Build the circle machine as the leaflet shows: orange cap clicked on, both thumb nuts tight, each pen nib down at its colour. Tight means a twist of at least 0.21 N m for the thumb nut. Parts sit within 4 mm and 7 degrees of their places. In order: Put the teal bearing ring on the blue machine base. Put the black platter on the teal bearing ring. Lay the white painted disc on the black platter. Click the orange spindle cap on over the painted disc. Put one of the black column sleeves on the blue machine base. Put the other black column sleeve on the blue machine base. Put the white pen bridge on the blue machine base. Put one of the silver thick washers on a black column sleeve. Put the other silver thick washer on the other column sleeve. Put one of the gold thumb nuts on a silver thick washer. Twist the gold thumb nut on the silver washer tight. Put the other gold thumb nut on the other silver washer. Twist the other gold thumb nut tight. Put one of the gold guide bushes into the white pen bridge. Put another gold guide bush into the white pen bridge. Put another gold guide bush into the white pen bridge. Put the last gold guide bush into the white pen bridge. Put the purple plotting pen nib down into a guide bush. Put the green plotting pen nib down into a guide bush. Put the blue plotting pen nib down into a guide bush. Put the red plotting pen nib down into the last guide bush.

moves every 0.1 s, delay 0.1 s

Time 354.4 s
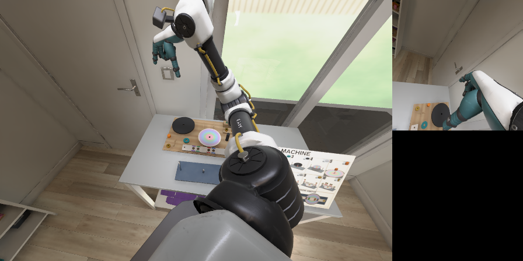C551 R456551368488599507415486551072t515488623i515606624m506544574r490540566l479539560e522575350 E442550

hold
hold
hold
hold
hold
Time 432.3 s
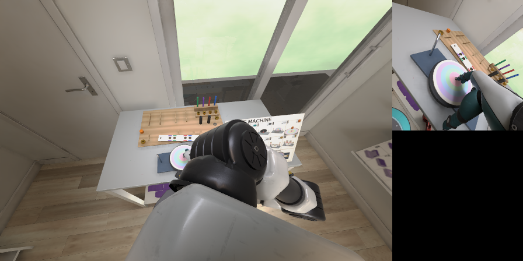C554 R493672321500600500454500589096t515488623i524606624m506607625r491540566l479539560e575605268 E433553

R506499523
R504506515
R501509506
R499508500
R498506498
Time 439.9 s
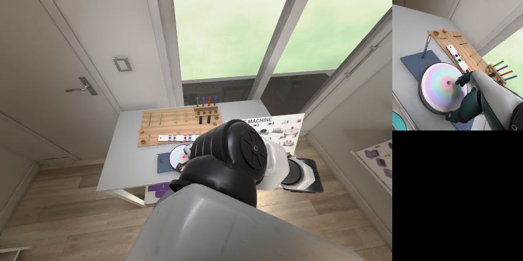C554 R491668328500600500456500590068t515506625i524587626m506591626r491540566l479539560e577603283 E433553

R461487528500509499500t500511500i500490500m500488500
R453489533500511500500t500503500i500496500
R452492535500512500500t500502500i500496500m500495500
R452496535501512500500t500502500m500496500
R452500535501512499500
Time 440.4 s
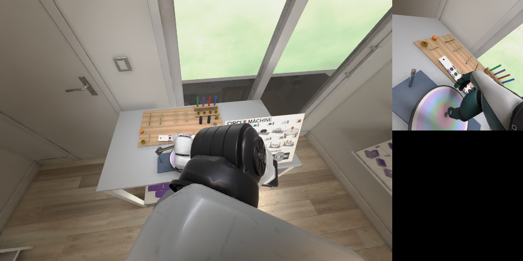C554 R469664345500600500474500596046t515515625i524576626m506578626r491540566l479539560e554622291 E433553

R451504534501511499500t500503499i500498499m500497499l500500499
R451506533500508500500i500500499m500499500
R451509531
R451511531501500500500i500501500
R450511529501495500500
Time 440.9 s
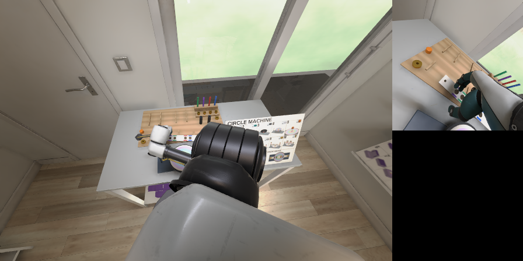C554 R446669361501600499482501598043t515518624i524576625m506576626r491541566l479539559e522631295 E433553

R450509529501491500500
R449507528501487500500
R449505529501484501500
R448502529501482501500
R449500529501481501500
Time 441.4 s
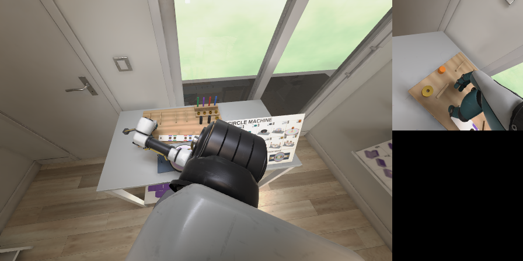C554 R422672375501600500459501591043t515518624i524576625m506576626r491541566l479539559e498627303 E433553

R451498527501481501500
R456498524501482501500
R469501517501487501500
R483506509501493501500
R495506502501497500500
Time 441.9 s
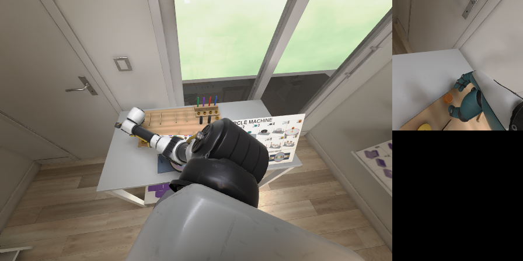C554 R406674383501600500441501581043t515518624i524576625m506576626r491541566l479539559e481618311 E433553

R500502500
R501499499
R501499499500500501500
hold
hold
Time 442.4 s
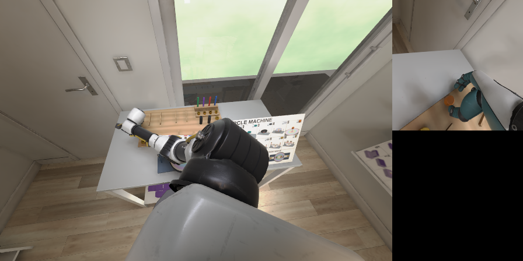C554 R406674384500600500440500580043t515518624i524576625m506576626r491541566l479539559e480617311 E433553

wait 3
R501497498
R502497498
hold
R502498499
hold
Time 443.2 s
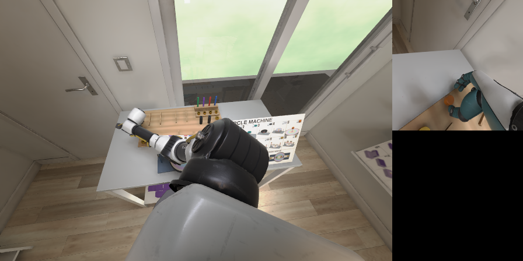C554 R406674384500600500440500580043t515518624i524576625m506576626r491541566l479539559e481618311 E433553

hold
R502507497
R502515497
R502519496
R501514498
R501508498
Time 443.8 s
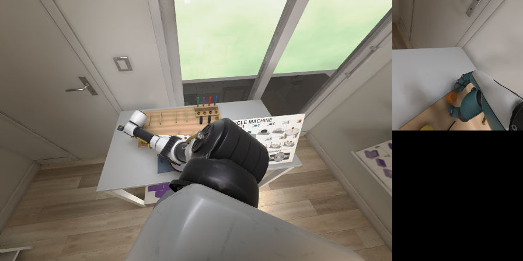C554 R407681383500600500440500580043t515518624i524576625m506576626r491541566l479539559e480618310 E433553

hold
hold
hold
Rt500504500i500495500m500495499
hold
Rm500495500
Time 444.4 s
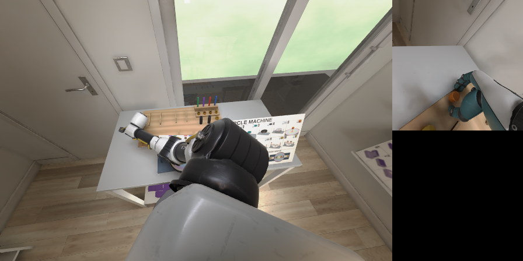C554 R407682383500600500440500580039t515519624i524574625m506574625r491541566l479539559e479617310 E433553

Rt500503500i500496500m500496500
Rt500503500i500496500m500496500
Rt500503500i500496500m500495500
Rt500503500i500496500m500496500
Rt500503500i500496500m500496500
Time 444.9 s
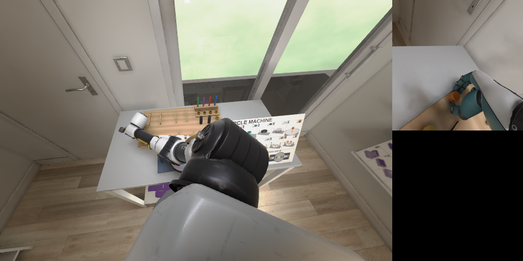C554 R407682383500600500440500580027t515524624i524567625m506566625r491541566l479539559e479617310 E433553

Rt500503500i500496500m500496500
Rt500503500i500496500m500496500
Rt499504500i500496500m500496500
Rt499499500i500495500m501500500
R501494498500498500500t501511498i499496499m500496498r500500499
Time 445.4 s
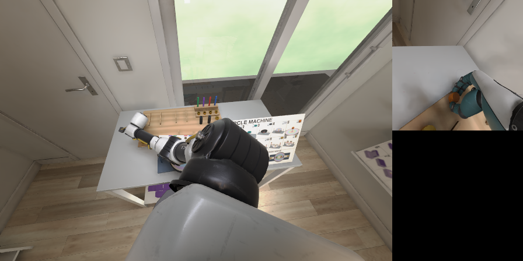C554 R407682383500600500440500580021t515526624i524562626m506562625r491541566l479539559e479617310 E433553

R501486495500495500500t503523492i498491496m500490495r499500497l500500498
R502477491500492500500t504533487i497487494m499486493l501500497
R503471485500488500500i497485494r500500497
R505468479500485500500t503529488i497483494m499484493r500500497l501501497
R508468474500483500500
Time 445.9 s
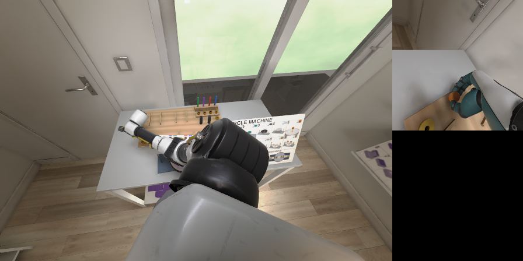C554 R408672378500600500429500570017t516530624i524563625m506561625r490540562l479539556e487621310 E433553

R511475472499485500500r500500497l500500498
R514483474499487500500r500501497l500500498
R512491480499491500500
R507496489r500501497l500501498
R502498495
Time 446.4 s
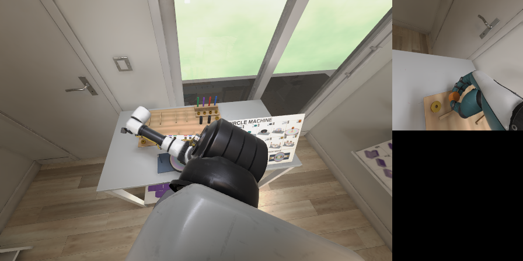C554 R412665368500600500417500556017t516530624i524562625m506561625r490541558l479540553e497625309 E433553

hold
R500498499r499501499l500501499
hold
hold
R500498500
hold
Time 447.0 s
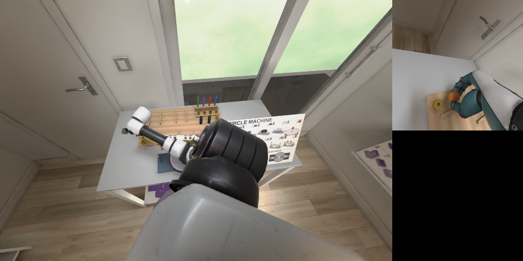C554 R412665368500600499417500556017t516530624i524562625m506561625r490542556l478542551e497625309 E433553

hold
hold
hold
B496499502
B490496505
B482494509
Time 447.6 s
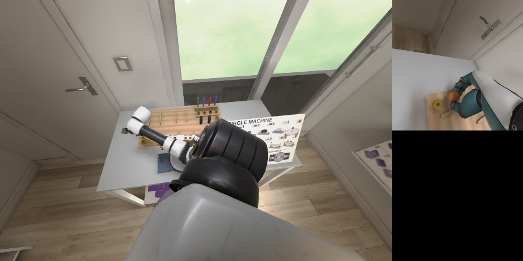C554 R413665368500600499417501556017t516530624i524562625m506561625r490542556l478542551e499625309 E433553

B475491513
R503497499 B468489517
B462486520
B456485523
B452483526
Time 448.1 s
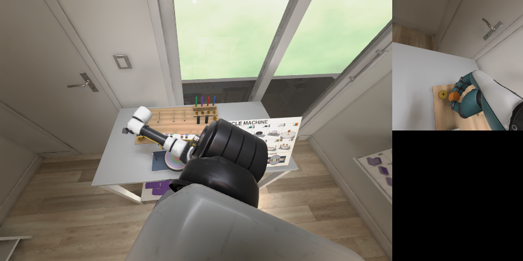C554 R413665369500600499417500556017t516530624i524562625m506561625r490542556l478542551e498625309 E433553

B448481528
B445480529
B443479530
B442479531
B442479531
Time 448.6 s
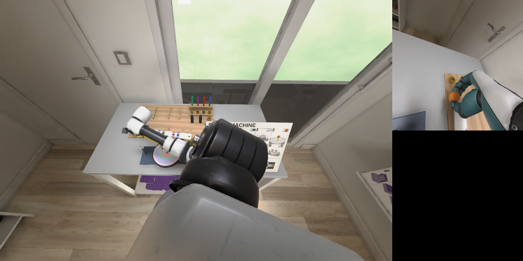C554 R413665369500600500417500556017t516530624i524562625m506561625r490542556l478542551e500625309 E433553

B443480530
B445480529
B448481527
B453483525
B457485523
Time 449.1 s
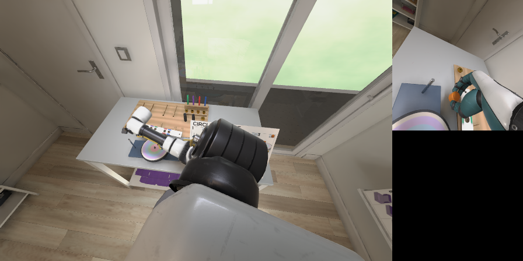C554 R412665369500600500417500556017t516530624i524562625m506561625r490542556l478542551e496625309 E433553

B462486520
B468488517
B475491513
B482494509
B490497506
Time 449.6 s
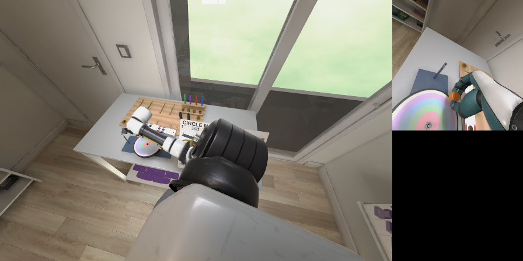C554 R412665368500600500417500556017t516530624i524562625m506561625r490542556l478542551e496625309 E433553

hold
hold
hold
hold
hold
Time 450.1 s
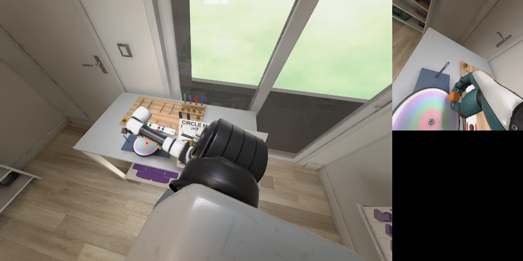C554 R413665368500600499417500556017t516530624i524562625m506561625r490542556l478542551e498625309 E433553

hold
hold
hold
hold
R507499490500496500500
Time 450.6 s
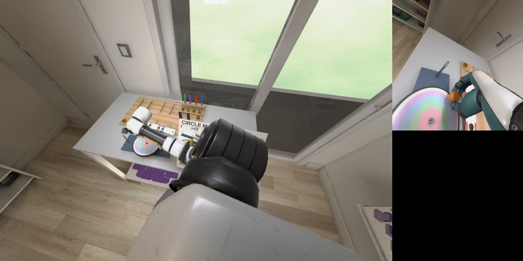C554 R412665368500600499417500556017t516530624i524562625m506561625r490542556l478542551e497625309 E433553

R516499481501491500500
R525502472501487500500
R527503470500487500500
R521507476499490500500
R511507486500493500500
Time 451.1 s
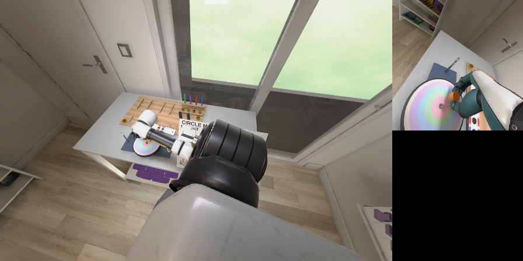C554 R421666359500600500409500542017t516530624i524562625m506561625r490542556l478542551e511627306 E433553

R503507494
R500504498
R500502499499500500500
R500500499
hold
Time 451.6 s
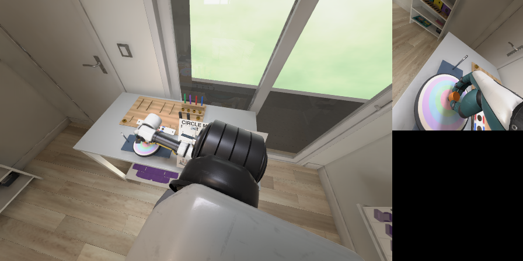C554 R423669356500600500408500539017t516530624i524562625m506561625r490542556l478542551e513628306 E433553

R500499499
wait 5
R500499498
Rt504529489r500501499
hold
R499499499
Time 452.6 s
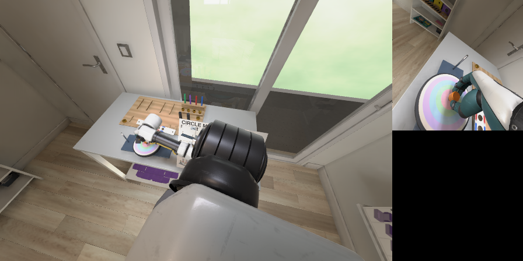C554 R423669356500600500408500539017t516529624i524562625m506561625r490543556l478542551e513628306 E433553

hold
hold
R500500500
R499502501
R499504501
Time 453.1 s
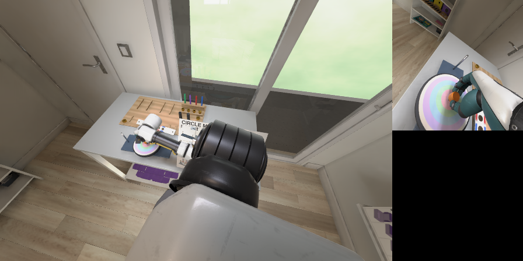C554 R423670357500600500408500539017t516529624i524562625m506560625r490543556l478542551e512628306 E433553

R499505500
R500506499
R500507499
R500509499t503530488m499487494
R499507499
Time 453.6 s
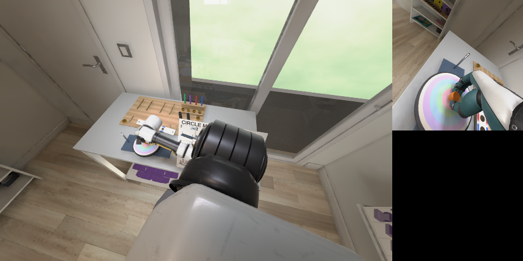C554 R423674357500600500408500539016t516529624i524561625m506560625r490543556l478542551e512628305 E433553

R500507499
R500508499
R500508499
hold
hold
